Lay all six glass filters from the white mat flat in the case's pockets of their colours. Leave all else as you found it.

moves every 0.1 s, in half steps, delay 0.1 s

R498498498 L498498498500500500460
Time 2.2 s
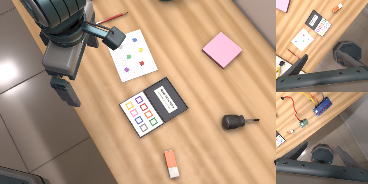C570 R500635205500600500477500403128e454594138 L469655316500600500477500403128e411611372

L502498502500504500460
L511498509500512500460
L528500520500520500460
L547504532500524500460
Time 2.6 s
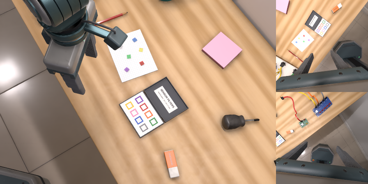C570 R500635205500600500477500403128e455594138 L471655317500600500474500404061e411610372

L566514543500526498470
L578526552500526498500
L578544552500526498500
L572564550502524498500
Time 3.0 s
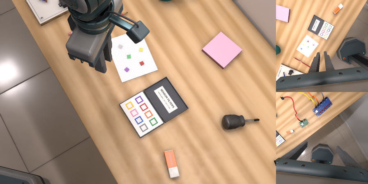C570 R500635205500600500477500403128e455594138 L481658324499600499460499408018e412606371

L557580539502524498500
R496498498 L540586529502526498500
L526582518502526498500
L513572509500526496500
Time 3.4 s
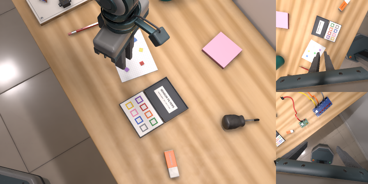C570 R500635205500600500477500403128e454594138 L490670330499600500448499415018e415605370

L504554504500524496500
L500538500500522498500
L498522498500520498500
L498512498500514500500
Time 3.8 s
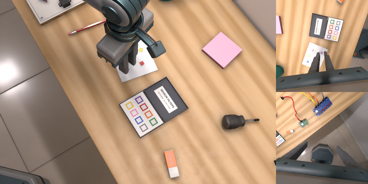C570 R500635205500600500477500403128e454594138 L492679331500600500437500422018e416608370

hold
L498500500500504500500
hold
hold
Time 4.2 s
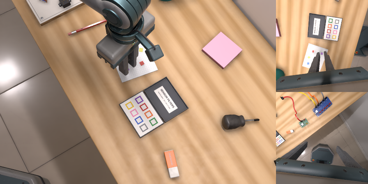C570 R500635205500600500477500403128e454594138 L492680331500600500433500426018e416609370

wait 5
L494496498
L494494497
hold
hold
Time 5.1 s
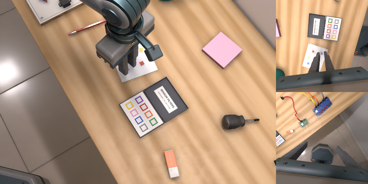C570 R500635205500600500477500403128e454594138 L492680331500600499433500426018e416609371

hold
L494510502
L493524507502500500500
L493532507
L493532507
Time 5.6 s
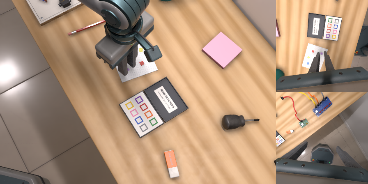C570 R500635205500600500477500403128e454594138 L491682331500600500433500426018e416610371

L494524504
L496514502
hold
hold
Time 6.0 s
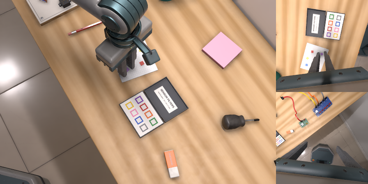C570 R500635205500600500477500403128e454594138 L491686332500600500433500426018e416613371

hold
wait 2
L496498498500500498497
hold
L496498498500500500497
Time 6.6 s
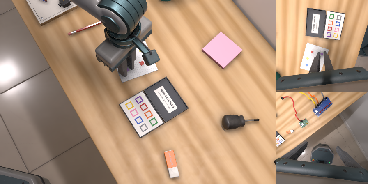C570 R500635205500600500477500403128e454594138 L491687332500600500433500426015e415613371

hold
L498498500500500500497
hold
hold
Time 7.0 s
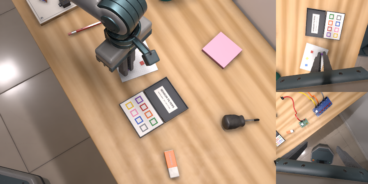C570 R500635205500600500477500403128e455594138 L491687332500600500433500426010e415613371

hold
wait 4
L498488494502506500500
L501476488502512500500
L509462467500518500500e528440480
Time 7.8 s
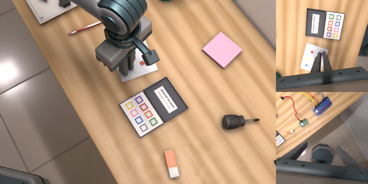C570 R500635205500600500477500403128e455594138 L491686332500600500432500427010e415613371

L517456442500518500500
L526464422500520500500
L531478409500520500500
L527498415498520500500
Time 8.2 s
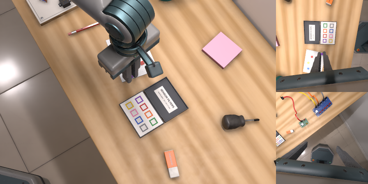C570 R500635205500600500477500403128e454594138 L494680323500600501425501434010e421602367

L522514430498520500500
L514520453498518498500
L508520473498516498500
L501514488498512498500
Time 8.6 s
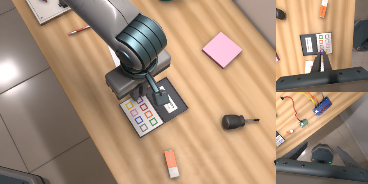C570 R500635205500600500477500403128e454594138 L498682313500600501418500443010e430592359

L500508494498510500500
hold
hold
L498498498500500498500
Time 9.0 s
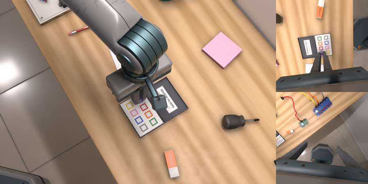C570 R500635205500600500477500403128e454594138 L499684312500600500415500447010e432592359

hold
hold
hold
hold
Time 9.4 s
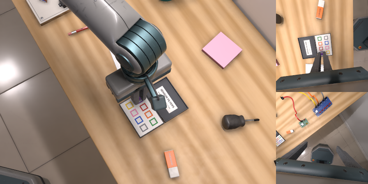C570 R500635205500600500477500403128e454594138 L499684312500600500415500447010e431592359

L498502498
L498504498
L498506500
L498502500502502502500
L498500500
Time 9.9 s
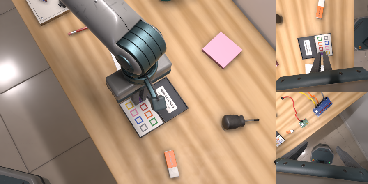C570 R500635205500600500477500403128e454594138 L499685312500600500415500447010e432592359

hold
L498498498500500500500
hold
hold
hold
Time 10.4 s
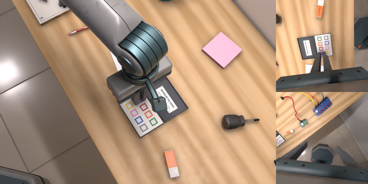C570 R500635205500600500477500403128e454594138 L499685312500600501415500447010e432592358

hold
L498496498500500500505
hold
hold
hold
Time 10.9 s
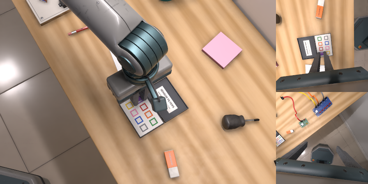C570 R500635205500600500477500403128e454594138 L499685312500600500415500447015e432592358

hold
L498494500
L504494504
L513494509
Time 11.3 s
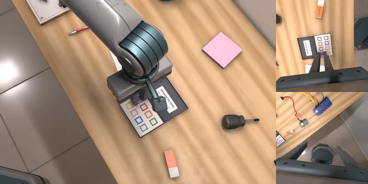C570 R500635205500600500477500403128e454594138 L499685312499600500415500447015e432592358

L515496511
L511500507
L504502502
L502500498
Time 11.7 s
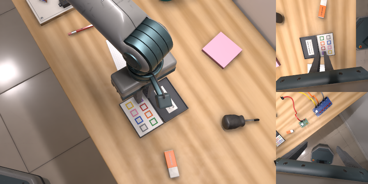C570 R500635205500600500477500403128e454594138 L501685313499600500415500447015e433592358

L502498496
L502498494
L502500494
hold
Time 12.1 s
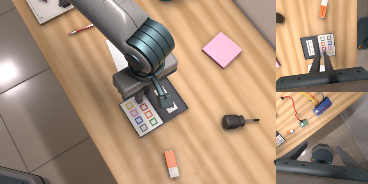C570 R500635205500600500477500403128e454594138 L502685313499600500415500447015e434592357

hold
hold
hold
L498498498
L500498496
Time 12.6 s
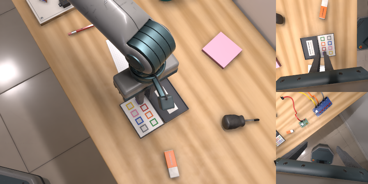C570 R500635205500600500477500403128e455594138 L502685313499600500415500447015e434591357

hold
hold
hold
hold
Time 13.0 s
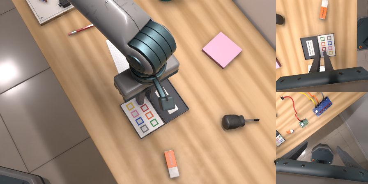C570 R500635205500600500477500403128e455594138 L502685312499600500415500447015e435591357

hold
L498494498
L498492498
hold
L496492500
hold
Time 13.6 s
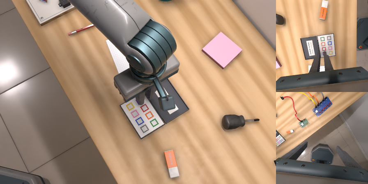C570 R500635205500600500477500403128e454594138 L502685312499600500415500447015e435591357

hold
hold
L498498498
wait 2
L486496495500500498504
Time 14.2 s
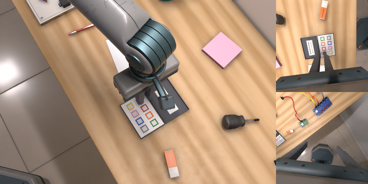C570 R500635205500600500477500403128e454594138 L502685312499600500415500447015e434591357

L475496494
L475496494
L484498495500500500500
hold
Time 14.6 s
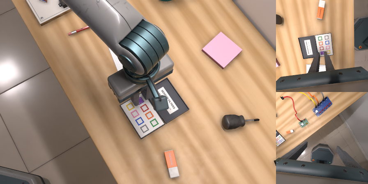C570 R500635205500600500477500403128e454594138 L499684312500600500415500447019e432592358

hold
hold
hold
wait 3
L491498491500500500496
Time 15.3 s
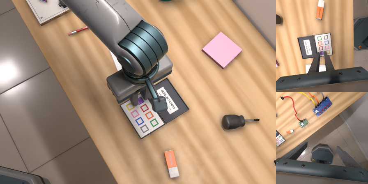C570 R500635205500600500477500403128e455594138 L499685311500600500415500447019e432592358

L485498485
L485500485
L489502491
L494502495
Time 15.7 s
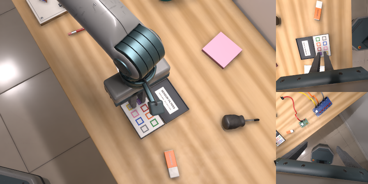C570 R500635205500600500477500403128e455594138 L497685310500600500415500447015e432591358

L494500497
L494498497
L494498497
L494498497
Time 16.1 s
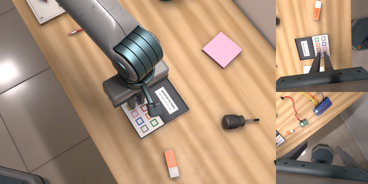C570 R500635205500600500477500403128e454594138 L497685309500600500415500447015e432591358

hold
hold
hold
L498488504500500500504
L499478512500502500500
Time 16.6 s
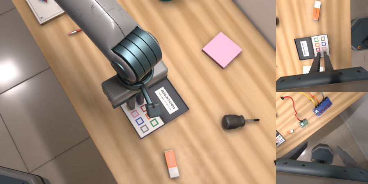C570 R500635205500600500477500403128e454594138 L497685309500600500415500447015e432592358

L503470532
L506468554500504500500
L511474579
L514484597500504500500
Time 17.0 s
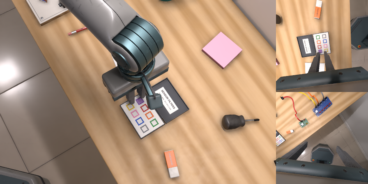C570 R500635205500600500477500403128e454594138 L497682313500600500414500448019e429592360

L514494601
L512502593502504500500e480542522
L508510578
L507514558
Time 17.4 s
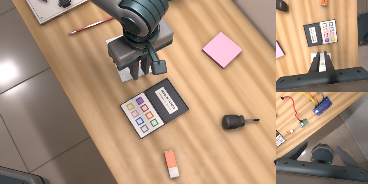C570 R500635205500600500477500403128e454594138 L500680329500600499413499450019e424599365

L503514538502502500500
L502512522
hold
hold
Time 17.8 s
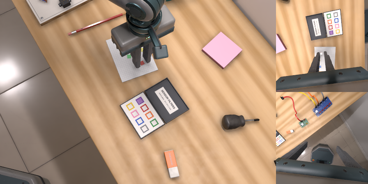C570 R500635205500600500477500403128e454594138 L501683336500600500413500451019e422603367

hold
hold
L498508500500502498500
L498518500
L496520500
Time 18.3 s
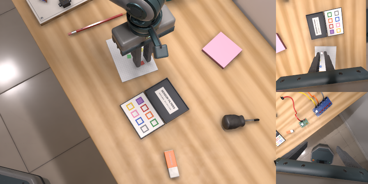C570 R500635205500600500477500403128e454594138 L501684337500600500413500451019e422604367

L496514500
L498506500502502500500
L498500500
hold
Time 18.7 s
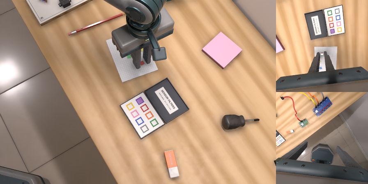C570 R500635205500600500477500403128e454594138 L501687337500600500412500452019e422605367

hold
hold
L498500500500500498497
hold
hold
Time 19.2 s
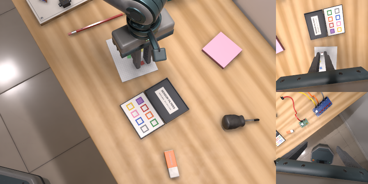C570 R500635205500600500477500403128e454594138 L501687337500600500412500453016e422604367

L498500500500500500497
hold
L498500500500500500497
hold
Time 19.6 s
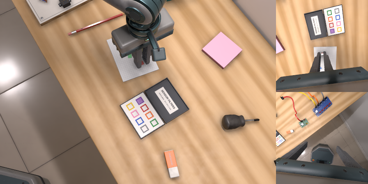C570 R500635205500600500477500403128e455594138 L501687337500600500412500453013e422605367

L498500498500500500497
hold
hold
hold
hold
